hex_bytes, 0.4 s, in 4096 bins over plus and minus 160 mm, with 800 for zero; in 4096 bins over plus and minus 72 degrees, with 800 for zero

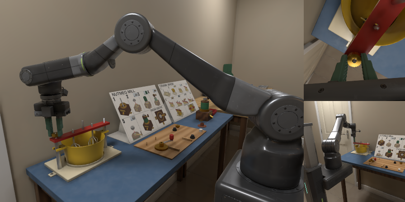R -371 269 666, 0 100 0, 100 0 1, 25. Base. Camera 434, 0 21 98, 100 0 0

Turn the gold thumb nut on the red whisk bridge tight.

8087FE804803804DA4FFF800800800
